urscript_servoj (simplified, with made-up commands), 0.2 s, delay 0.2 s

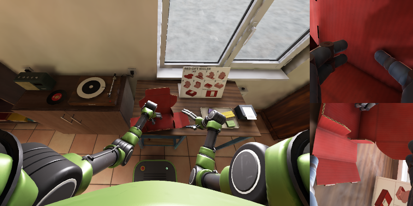R joints 26 -7 105 19 -104 -63, 452 -239 146, 50 66 -57, 56 26 79, 126, tips 0 -75 145, 12 74 147, -12 74 147. L joints -25 13 70 -8 -89 -50, 507 -21 32, 13 -48 -87, -22 84 -50, 39, tips 0 28 145, 12 -28 147, -12 -28 147. Torso joints 714. Base. Head 0 58. Camera 97 -2 946, 53 0 -85, 0 -100 0
right: servoj([0.4483, -0.1287, 1.8332, 0.3274, -1.8208, -1.1072])
right: rq_move(0)
right: set_thumb([0.000, -0.075, 0.145])
right: set_index([0.012, 0.074, 0.147])
right: set_middle([-0.012, 0.074, 0.147])
left: servoj([-0.4343, 0.2320, 1.2146, -0.1364, -1.5599, -0.8718])
left: rq_move(175)
left: set_thumb([0.000, 0.028, 0.145])
left: set_index([0.012, -0.028, 0.147])
left: set_middle([-0.012, -0.028, 0.147])
set_torso([0.714])
set_base([0.000, 0.000, 0.0000])
set_head([-0.0001, 1.0108])

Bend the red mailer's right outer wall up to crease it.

right: servoj([0.6584, 0.2319, 1.1924, 0.5995, -1.6564, -1.8871])
right: set_thumb([0.000, -0.074, 0.146])
right: set_index([0.012, 0.073, 0.147])
left: servoj([-0.4265, 0.2306, 1.1808, -0.1345, -1.5259, -0.8753])
left: rq_move(108)
left: set_thumb([0.000, 0.061, 0.145])
set_torso([0.713])
